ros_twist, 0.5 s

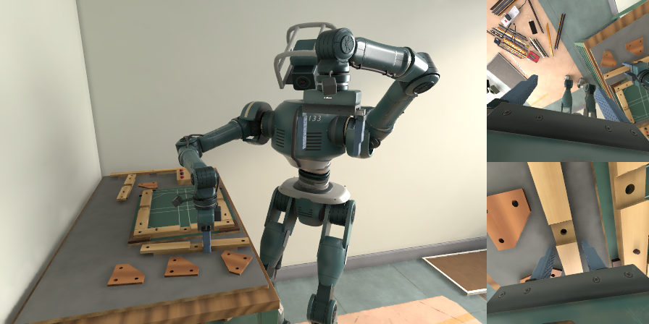R 530 -109 30, 1 0 -100, -78 -62 0, 52. L 511 234 366, 0 0 -100, 0 -100 0, 110. Base. Camera 1181 438 529, -81 -52 -28, -53 85 -1

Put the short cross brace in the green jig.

right_twist: {linear: {x: 0.000, y: -0.001, z: -0.003}, angular: {x: 0.01, y: 0.01, z: 0.00}}
right_gripper: {position: 0.012}
left_twist: {linear: {x: 0.000, y: 0.000, z: 0.000}, angular: {x: 0.00, y: 0.00, z: 0.00}}
left_gripper: {position: 0.110}
cmd_vel: {linear: {x: 0.000, y: 0.000}, angular: {z: 0.000}}
